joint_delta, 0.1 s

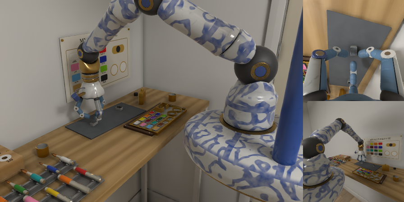R joints -25 53 -24 82 25 50 16, 595 91 33, -1 0 -100, 92 -38 -1, 27, tips 0 -22 133, 18 11 133, -18 11 132. Torso joints 532. Base. Camera -77 761 474, 49 -79 -37, -85 -53 1

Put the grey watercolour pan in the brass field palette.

R503502505507504487495501t500501500i500500500m500500500 B500500500
